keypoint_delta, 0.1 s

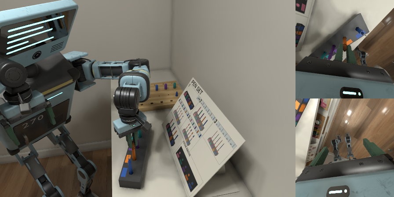R -386 424 487, 0 100 0, -62 0 -79, 110. L -80 552 542, 0 100 0, -85 0 -52, 12. Base. Camera 1489, -2 54 84, 100 4 0

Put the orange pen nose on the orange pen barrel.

R500500500 L500501500481500509519500491
